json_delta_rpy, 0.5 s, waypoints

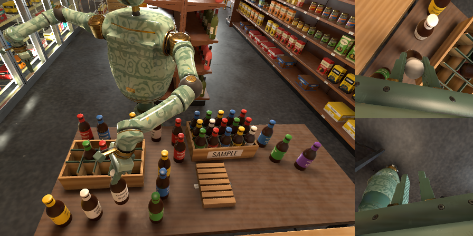R 265 -665 261, -1 1 -100, -35 -94 0, 20. L 645 272 269, 32 -23 -92, -58 -82 0, 29. Base. Camera 906 602 898, -70 -27 -66, -42 91 6

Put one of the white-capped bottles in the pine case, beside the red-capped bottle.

{"right": {"position": {"x": -0.4, "y": -0.3, "z": -0.2}}, "left": {"position": {"x": -93.6, "y": -72.5, "z": 81.0}, "rotation": {"roll": 0.0, "pitch": -0.7, "yaw": -21.1}, "grip": 0.00}, "base": {"forward": 0.0, "left": -0.1, "turn_left": 0.0}}
